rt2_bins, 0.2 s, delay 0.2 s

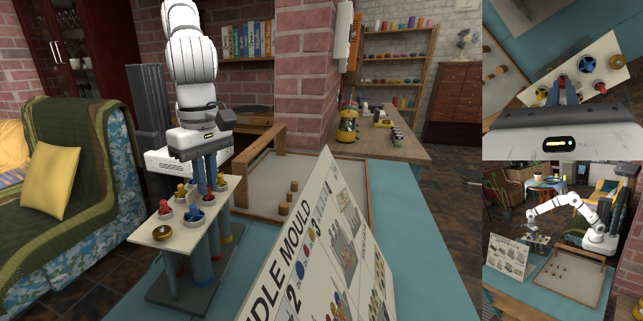R 437 -499 194, 0 0 -100, -41 -91 -1, 12. Base. Camera 667 -841 416, -38 84 -39, 92 40 -5

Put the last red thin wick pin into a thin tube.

0 128 128 129 128 128 128 255 128 128 128
